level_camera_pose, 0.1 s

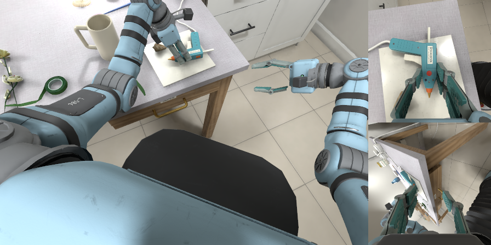R 235 497 390, -75 54 39, 15 71 -69, 60. L -7 512 503, 37 92 12, 28 1 -96, 32. Camera 1296, 0 90 43, 100 0 0
R559624347425554539515571431060 L498628376537592512528501404032

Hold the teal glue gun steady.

R558624348425553540514571431060 L498627376537592512528501404020
